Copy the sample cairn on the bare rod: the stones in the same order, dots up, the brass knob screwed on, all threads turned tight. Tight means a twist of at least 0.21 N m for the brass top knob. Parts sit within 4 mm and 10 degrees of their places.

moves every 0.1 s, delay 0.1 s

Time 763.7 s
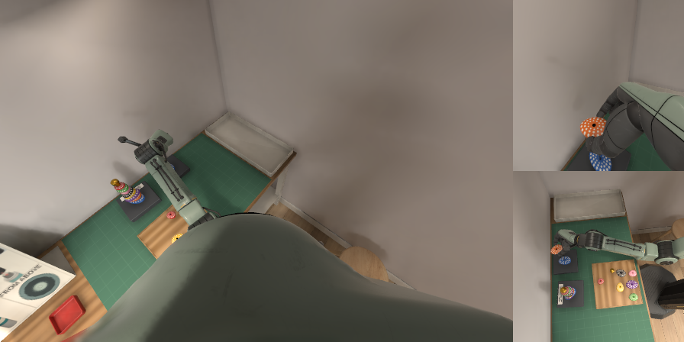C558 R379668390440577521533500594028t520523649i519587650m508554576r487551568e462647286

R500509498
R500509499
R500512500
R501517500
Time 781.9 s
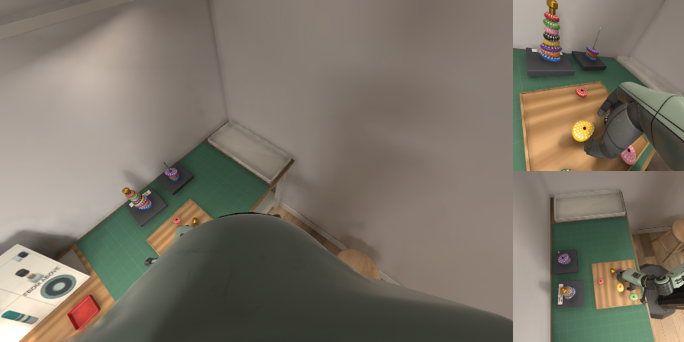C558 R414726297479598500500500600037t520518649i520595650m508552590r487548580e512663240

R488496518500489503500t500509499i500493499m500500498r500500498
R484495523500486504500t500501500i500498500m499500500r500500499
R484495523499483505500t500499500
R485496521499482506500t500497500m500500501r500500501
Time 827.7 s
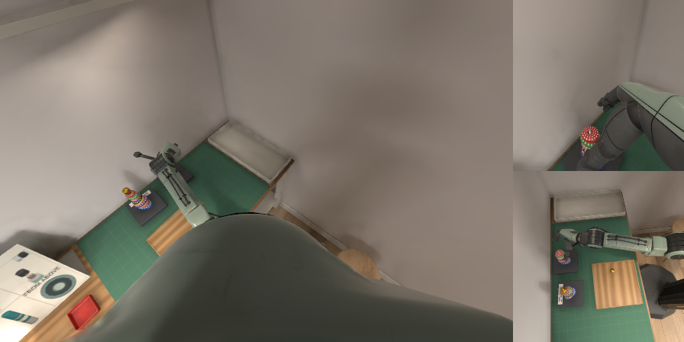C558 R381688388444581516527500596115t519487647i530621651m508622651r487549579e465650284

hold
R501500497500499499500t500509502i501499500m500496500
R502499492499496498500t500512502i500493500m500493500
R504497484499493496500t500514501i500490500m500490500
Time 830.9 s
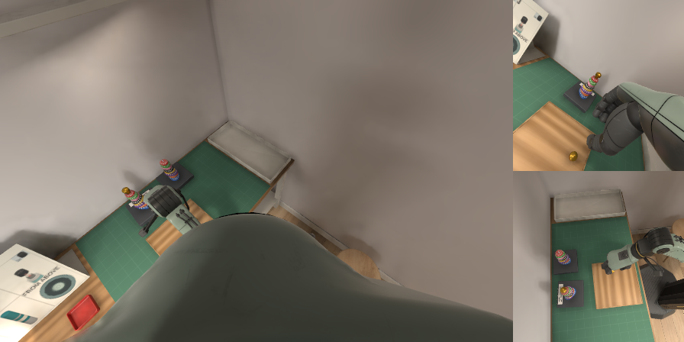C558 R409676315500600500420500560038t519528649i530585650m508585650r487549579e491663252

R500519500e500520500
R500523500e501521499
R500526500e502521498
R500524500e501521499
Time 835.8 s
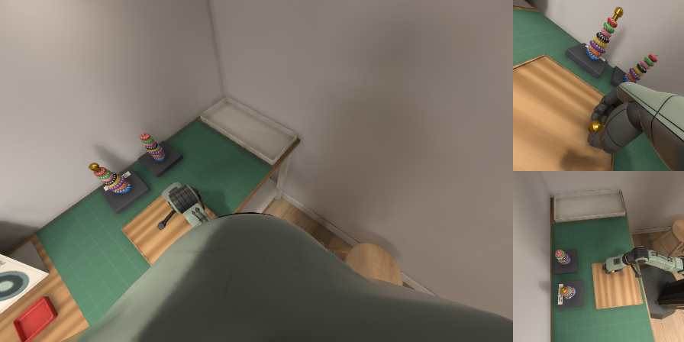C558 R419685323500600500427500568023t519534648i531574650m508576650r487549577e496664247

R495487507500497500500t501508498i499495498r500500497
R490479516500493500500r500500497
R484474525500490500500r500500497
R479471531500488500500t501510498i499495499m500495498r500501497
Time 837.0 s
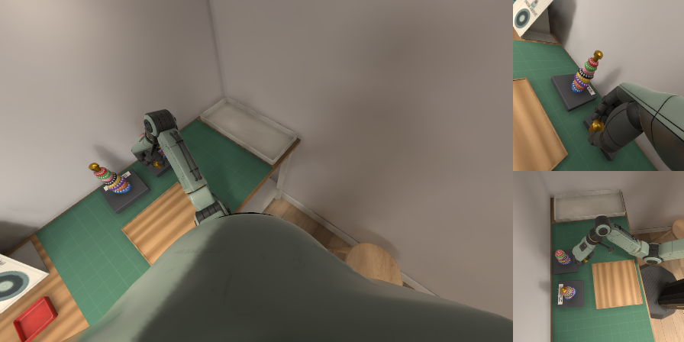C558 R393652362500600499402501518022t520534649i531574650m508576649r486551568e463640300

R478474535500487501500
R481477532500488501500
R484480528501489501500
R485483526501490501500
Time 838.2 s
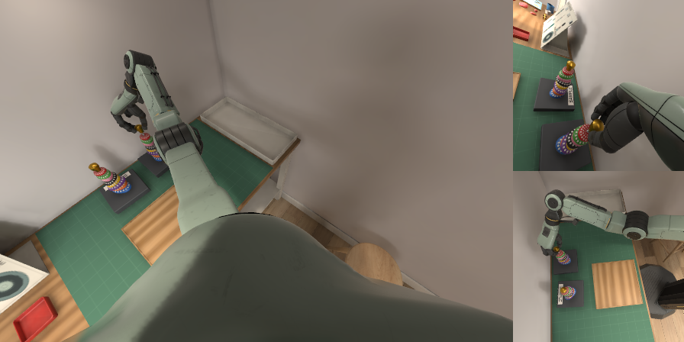C558 R376636390500600499402500480022t520534649i531574650m508576649r486551567e449592328

R500500500
hold
hold
R500502499
R500503499
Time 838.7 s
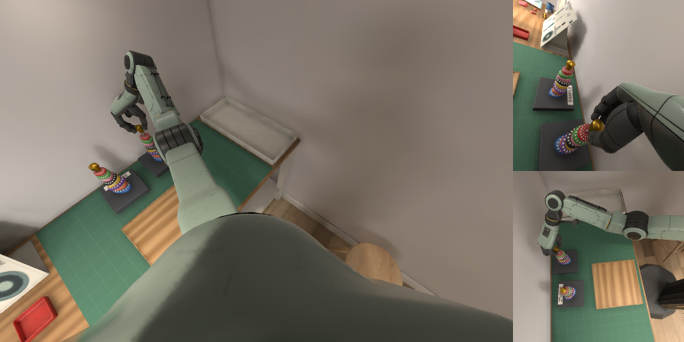C558 R376636390500600500402500480022t520534649i531574650m508576649r486551567e449593328

R500504499
R500504499
R500504500
R500504500
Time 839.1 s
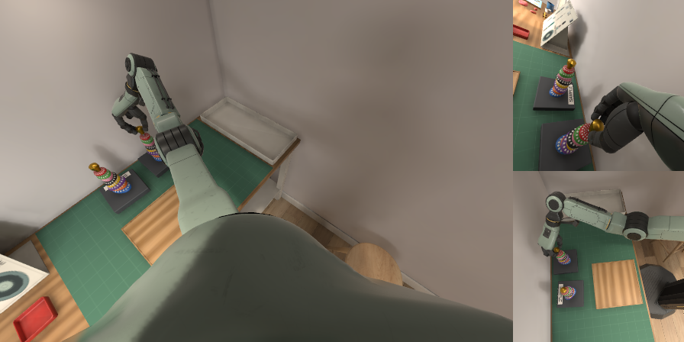C558 R376638390500600500402500480022t520534649i531574650m508576649r486551567e449593328

R500499500
R500499500
hold
hold
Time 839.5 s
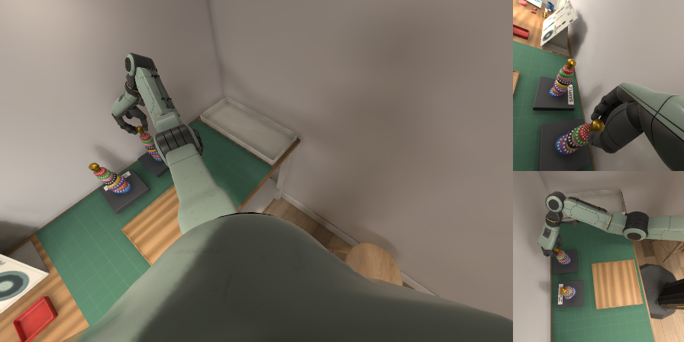C558 R376638390500600500402500480022t519534648i531574650m508576649r486551567e449593328

hold
hold
R500500500
R500501500
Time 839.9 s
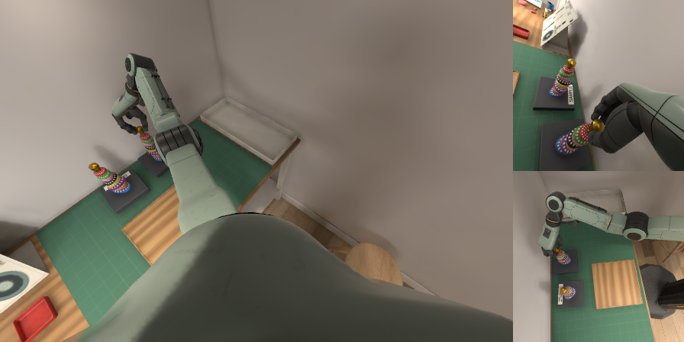C558 R376638390500600500402500480022t519534649i531574650m508576649r486551567e449593328

hold
R500501500
R500502500
R500501500
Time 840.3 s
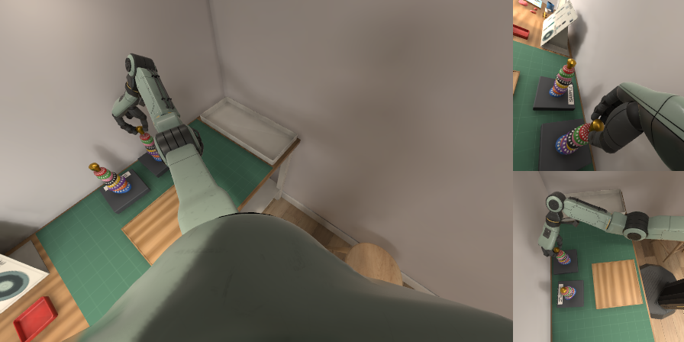C558 R376638390500600500402500480022t519534648i531574650m508576649r486551567e449593328

R501500500
hold
R500499500
R499498499
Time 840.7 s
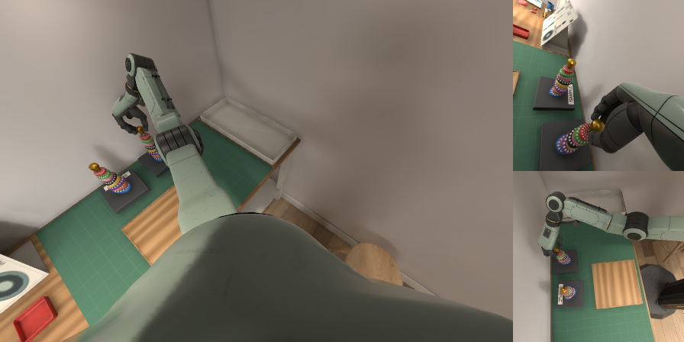C558 R376638390500600500402500480022t519534648i531574650m508576649r486551567e449593328

R500499498
R500500499
R500501500
R500501500
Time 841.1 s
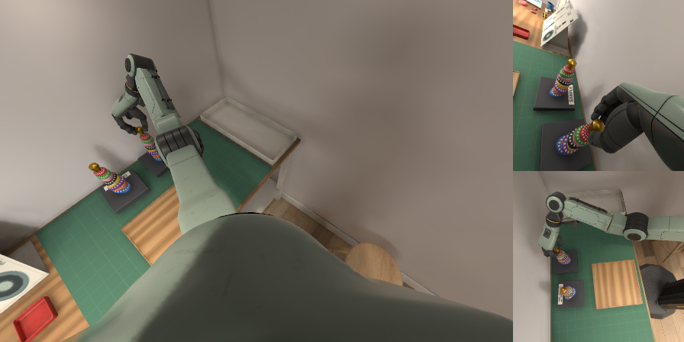C558 R376638389500600500402500480022t519534649i531574650m508576650r486551567e449594328

hold
R500502500
R500502500
R500502500
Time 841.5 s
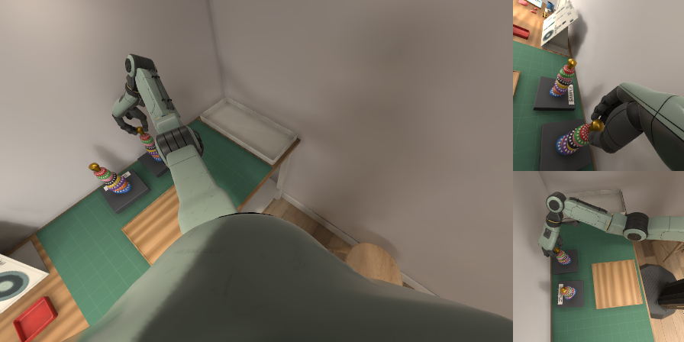C558 R376639389500600500402500480022t519534649i531574650m508576650r486551567e449594328

hold
R500501500
R500501500500500499500
R500501500
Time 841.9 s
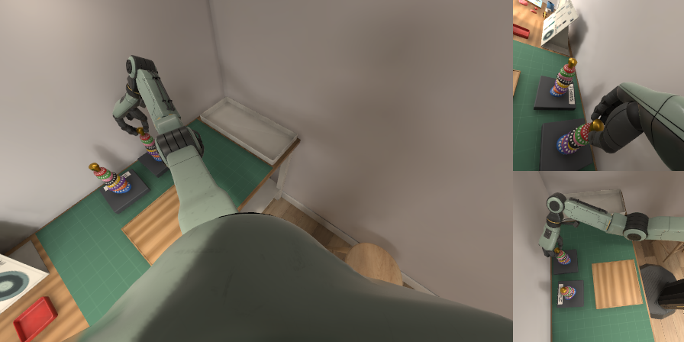C558 R376639389500600500402500480022t520534649i531574650m508576649r486551567e449594328

R500501500
hold
R500502500
hold
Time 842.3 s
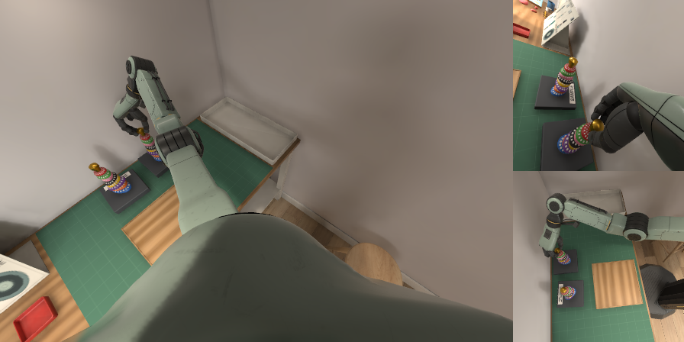C558 R376640389501600500402501480022t520534649i531574650m508576649r486551567e449594328

R500503500
hold
hold
R500502500
hold
hold
R500500500
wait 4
R500500501500504500500
R500500502500509500500
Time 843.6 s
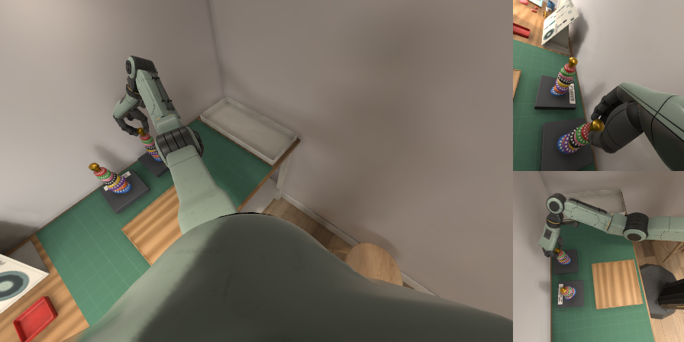C558 R376640389501600500402501483022t520534649i531574650m508576649r486551567e449596327

R500500502501515500500
R500500501501520500500
R500500501500525500500
R500500501500531500500
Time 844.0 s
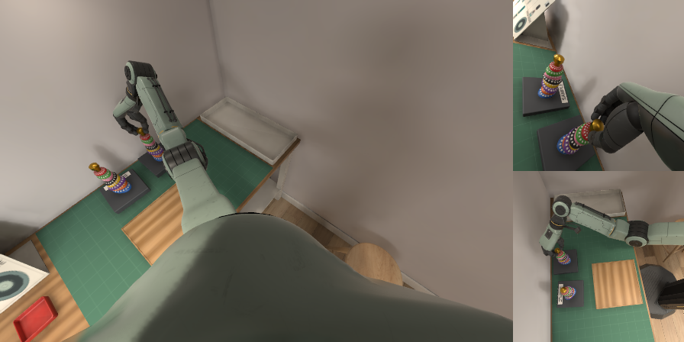C558 R376639389501600500401501512022t520534649i531574650m508576649r486551567e450608322

R500500501500534500500
R500500501501536500500
R500500501501538500500
R500500501500538499500
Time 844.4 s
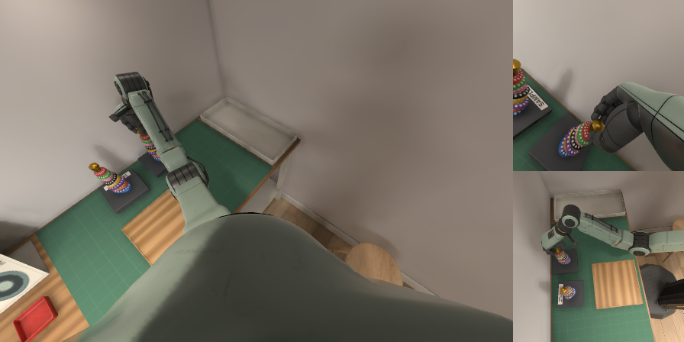C558 R376639389500600500422500563022t520534649i531574650m508576649r486551567e449620312

R500500501500538499500
R500500501501538499500
R501500500501538499500
R501500500500539499500
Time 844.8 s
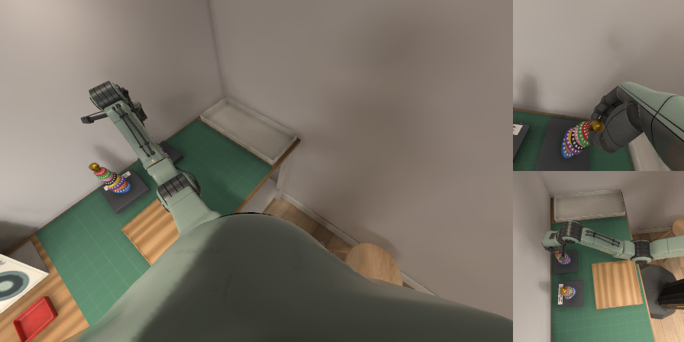C558 R376640390500600500471500596022t520534649i531574650m508576649r486551567e442621306

R500500500500539499500
R500500500500536499500
R500500500500532500500
R501500500501526500500t500507498i499497499m500497499
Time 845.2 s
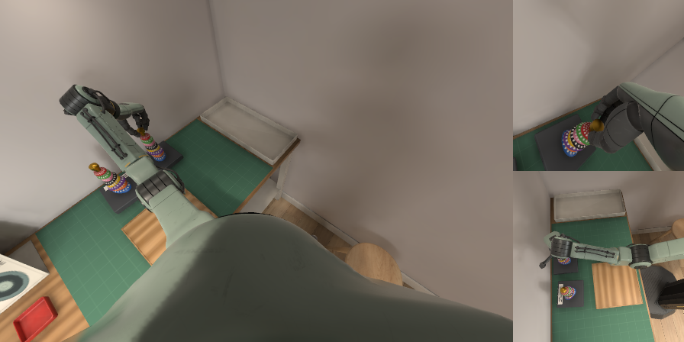C558 R376640390499600499526501597022t520534649i531574650m508576649r486551567e433611305

R501500500501517499500t500501500i500499500m500499500
R501500500500507499500t500499500i500501500m500501500
R501500499500498499500
R500500499500489500500t500499500i500501500m500501500
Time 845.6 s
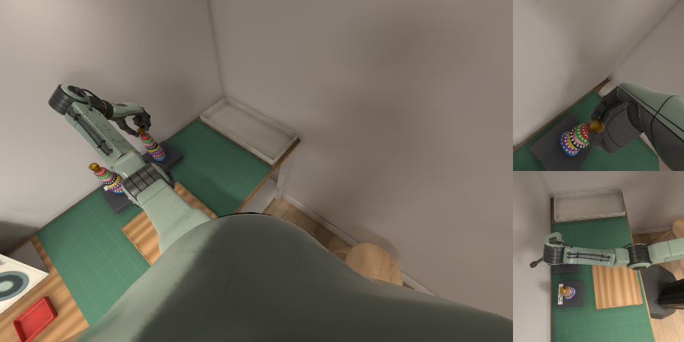C558 R376640390500600500539500592025t520532649i531575650m508577650r486551567e430607305

R500500500499479500500t500499500i500501500m500501500
R500500500499471500500t500497500i500503500m500503500
R500500500500465500500t500498500
R500500500500462501500t500499500i500503500r500499502
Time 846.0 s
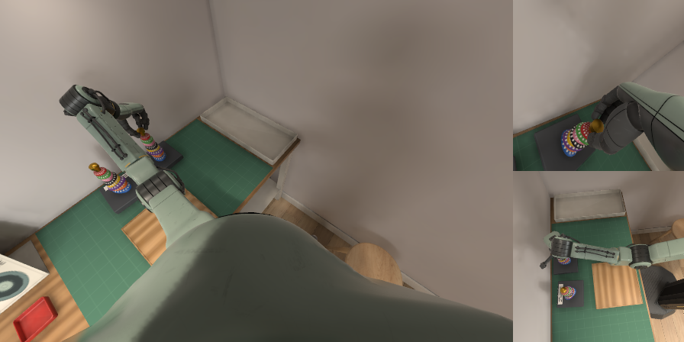C558 R376640389501600500498500600030t519530649i531578650m508580650r486551567e437617305

R501500500500462501500t500501500i500503500r500499506
R501500500500461501500t500502500r501497508
R500500500499461501500r501498508
R500500501499462501500r500499506
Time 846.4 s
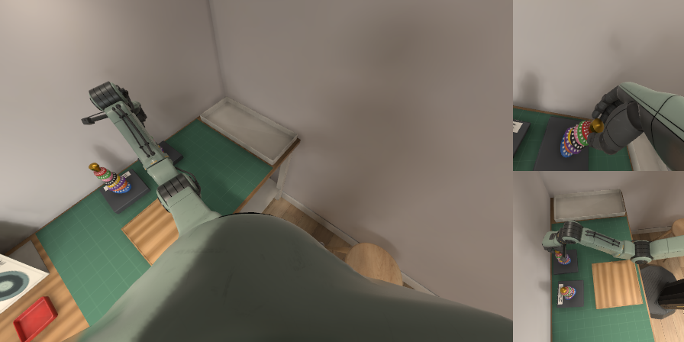C558 R376640389501600500442501581030t520531649i531581650m508580650r487548576e446621309

R500500501499462501500r500500504
R500499500500462501500m500501500
R500499500500462501500
R500499500499463501500
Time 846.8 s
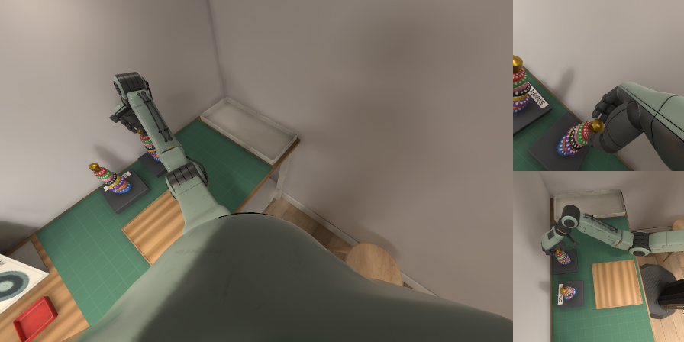C558 R376640389501600501407501536031t520531649i531581650m508581650r487548579e450615317

R500499501498466501500
R501499501499471501500
R501499500499476501500t500501500i500497500m500498500
R500499500499483501500i500494500m500495500
